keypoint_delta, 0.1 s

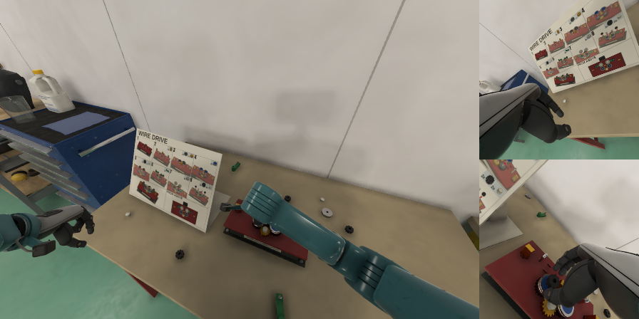R 64 487 333, 0 100 -1, 31 1 95, 38, tips 16 20 124, 24 73 125, 7 73 125. L -408 437 234, 0 100 0, 11 0 -99, 9, tips 15 -30 124, 15 -64 125, 6 -43 74. Base. Camera 600, 0 61 79, 100 0 0

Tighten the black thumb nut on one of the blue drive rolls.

R500498501504500475496500525t499488500i500511500m500511501 L500500500499500504500500495t500500500i500500500m500500500 B500500500
